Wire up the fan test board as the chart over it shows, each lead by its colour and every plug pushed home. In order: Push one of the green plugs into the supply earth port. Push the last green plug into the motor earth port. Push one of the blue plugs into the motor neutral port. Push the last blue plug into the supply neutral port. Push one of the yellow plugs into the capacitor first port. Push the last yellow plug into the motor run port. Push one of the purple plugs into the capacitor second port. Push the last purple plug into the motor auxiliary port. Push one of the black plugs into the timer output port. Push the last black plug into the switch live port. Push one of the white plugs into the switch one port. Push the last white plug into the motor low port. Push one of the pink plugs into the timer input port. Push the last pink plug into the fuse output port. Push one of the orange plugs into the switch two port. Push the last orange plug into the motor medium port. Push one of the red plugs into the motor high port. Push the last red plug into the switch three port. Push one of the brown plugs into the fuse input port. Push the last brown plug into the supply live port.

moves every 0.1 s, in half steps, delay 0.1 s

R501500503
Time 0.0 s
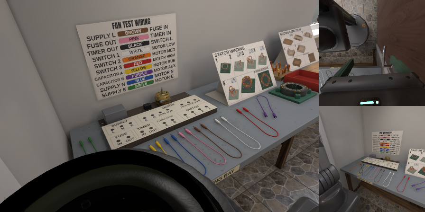C529 R495544257500600500415500447110e576452288

B502495498
B507484495
B513470490
B518458486
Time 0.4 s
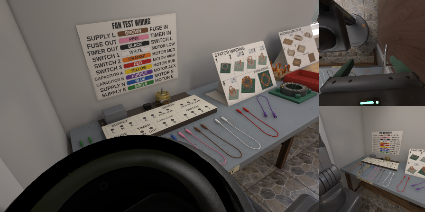C529 R499544263500600501415501448110e581452294

R502498505 B520452484
B520454484
B517462487
B511475491
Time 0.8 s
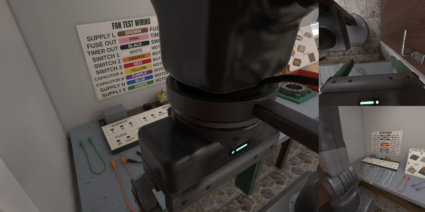C529 R511544285500600500412500452110e593452311

hold
hold
hold
hold
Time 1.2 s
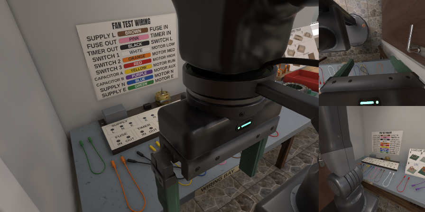C529 R512544287500600500412500452110e595452313

hold
hold
hold
R499500504500500500460
R487508515502496501460
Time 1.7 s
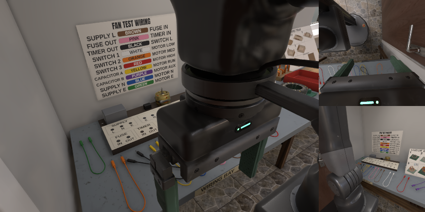C529 R512544287500600500412500452110e595452313

R472516532506492500460
R450532559515482500500
R431544582519472499460
R421552596524458496460
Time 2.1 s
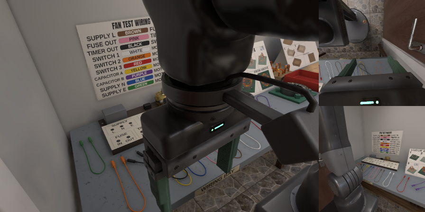C529 R506548294500600505416503446083e589452310

R417552603526444495460
R417552603529432492460
R419552602530424490500
R420552598529416485500
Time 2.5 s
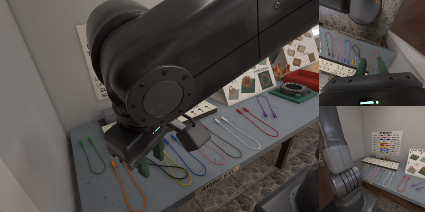C529 R486561317499597526449521417025e563456305

R423550596529412479500
R423548595530410475500
R424548593530410473500
R424546591530408469500
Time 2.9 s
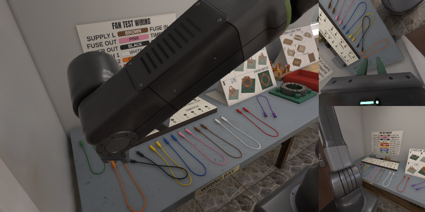C529 R472571335493591540504540409025e548461306

R424546591530408467500
R424546591531410465500
R424548591529412465500
R422548592529414465500
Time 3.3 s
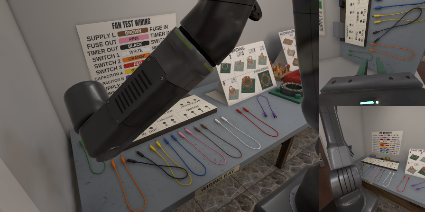C529 R453582357484584552573546450025e527473314

R421548594531416465500
R421550594531422465500
R421550594532426468500
R421548594531434471500
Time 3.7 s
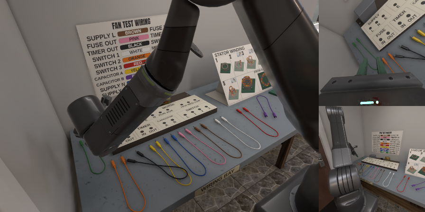C529 R438592375474579556596529503025e516483323

R424546591527444477500
R434540577523456484500
R449530562518468488500
R468518541512480493500
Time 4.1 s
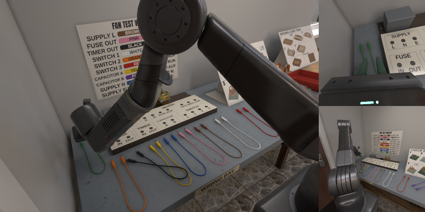C529 R422603394465573558589507545025e506499335

R481510524509488498500
R493502510504494499500
hold
hold
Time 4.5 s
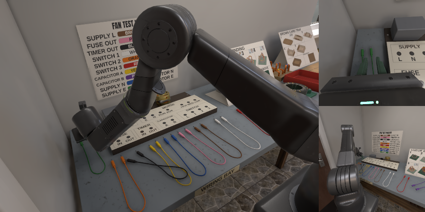C529 R417606400462571559584500555025e503505340

R501498498
hold
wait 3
R504496499
hold
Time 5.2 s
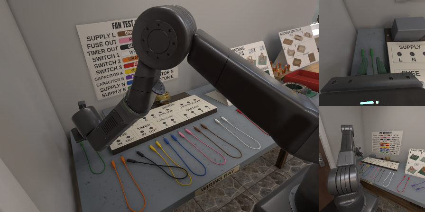C529 R417606400462571559584500555025e503505339

R504496499
R502496499
hold
hold
R492508512
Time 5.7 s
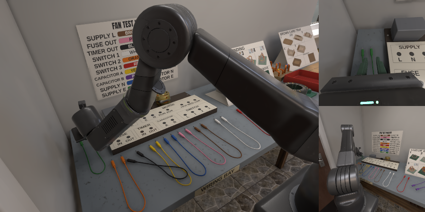C529 R417606400462571559584500555025e503504339

R482520526501498502500
R476534539503498503500
R473536542503498503500
R477538537
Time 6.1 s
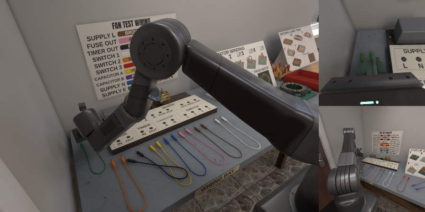C529 R413611406460570560583500555025e501510343

R485532525
R492522512502500501500
R499512504
R502504501
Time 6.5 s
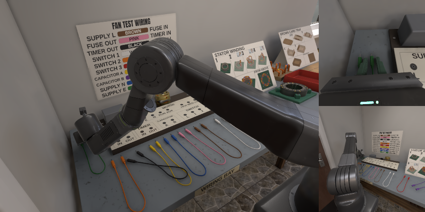C529 R409618411460569560583500556025e497520346

hold
hold
R502498501499500502476
hold
hold
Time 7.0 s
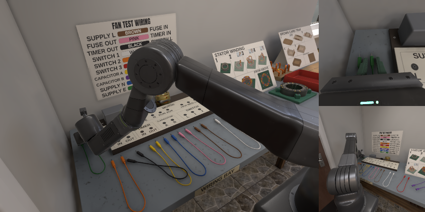C529 R409618411459569560583500556025e497520347

hold
hold
R502498499
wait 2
R502478499
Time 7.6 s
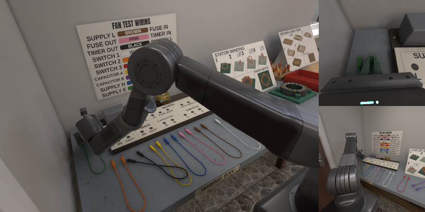C529 R409618411459569560583501556011e497520347

R505454497
R511428499498504501500
R520414502493510504500
R540420512480524513500
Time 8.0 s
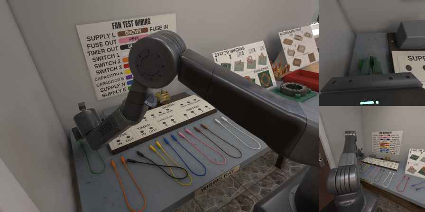C529 R410608411460569560584502554011e501511344

R561438519465542521500
R570456526452554528500
R570470524445562532500
R566478523440564535500
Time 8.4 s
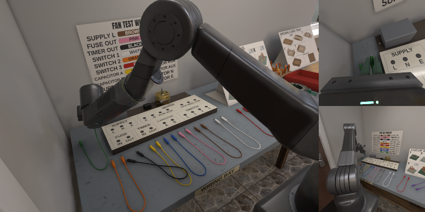C529 R421596415464577553593525527011e507501345

R563480520440564535500
R561482519438564536500
R557484518435562538500
R557486518435562538500
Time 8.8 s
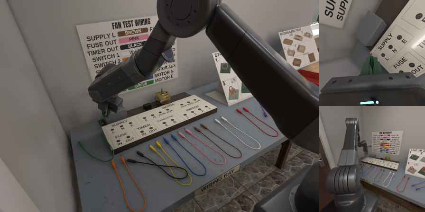C529 R434593420463587533581548467011e516493350

R559486519435562538500
R561488519433560537500
R562488522433558537500
R564492524438556536500
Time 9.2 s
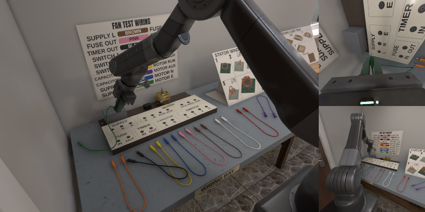C529 R447590424446584509535532412011e531487362

R560500523445552532500
R539524517460536522500
R516546511478520512500
R498556506490508506500
